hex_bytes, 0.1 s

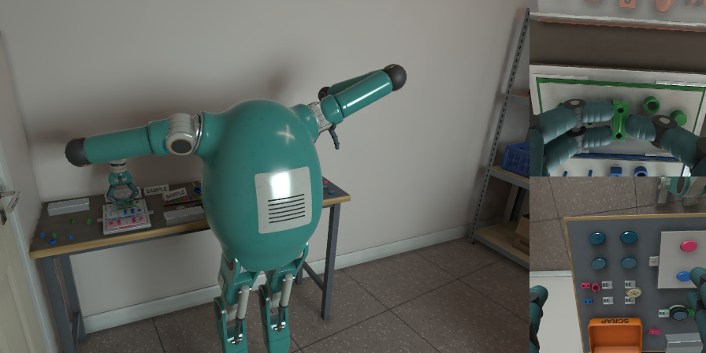R 266 502 1578, 1 100 1, -92 1 -40, 126, tips 0 -75 146, 12 74 147, -12 74 147. L -582 696 1400, 0 100 1, 92 0 38, 8, tips 0 14 129, 12 -11 130, -12 -11 130. Base. Camera 722, 1 38 93, 100 -1 0

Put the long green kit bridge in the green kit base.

8008008008008008000008008008008008008008008008007FA7FC80B800800800FFF800800800800800800800800800800800800
